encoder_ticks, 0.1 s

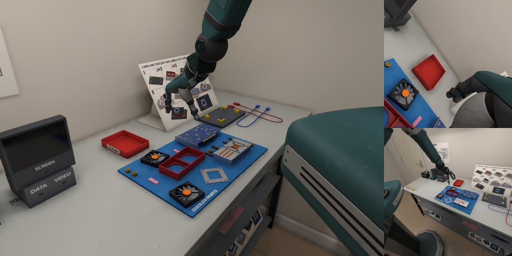R joints -26 42 109 -10 -20, 575 257 194, 15 -16 -98, 74 68 0, 93, tips 15 -8 124, 21 99 126, 4 102 126. Torso joints 833. Base. Camera -124 368 478, 88 -18 -43, -19 -98 2
1749,2526,3292,1933,1815,93,15,-8,124,21,99,126,4,102,126,833,0,0,2048

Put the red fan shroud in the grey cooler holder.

1749,2521,3293,1936,1815,93,15,-8,124,21,102,125,4,102,126,809,0,0,2048
